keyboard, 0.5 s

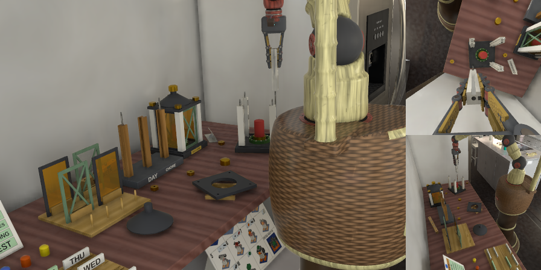R 259 366 1979, -1 100 1, -97 -1 22, 22. Base. Camera 697, -2 31 95, 100 7 0

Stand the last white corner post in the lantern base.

> f8 w1 x12
